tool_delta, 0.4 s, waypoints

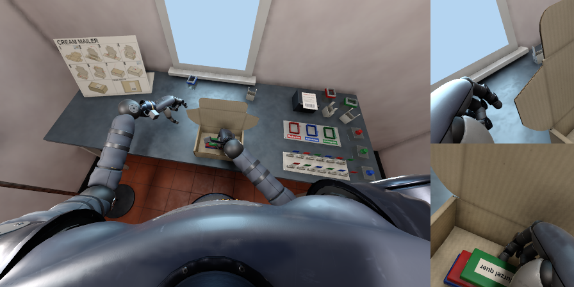R 14 697 339, -30 95 7, 16 -2 99, 25, tips 16 18 124, 15 72 125, 6 45 63, -10 43 56, -22 41 51. L -161 576 426, 44 90 4, -45 25 -86, 48, tips 15 -4 124, 15 -90 125, 6 -44 74, -10 -40 66, -21 -39 59. Base. Camera 1496, 0 90 43, 100 0 0

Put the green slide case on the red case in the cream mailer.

R536522513502500493485t501514497i502485497m500500501r500500500l501500500 L461504483503498493501t500500500i500500500m500500500r500500500l500500500 B473501460
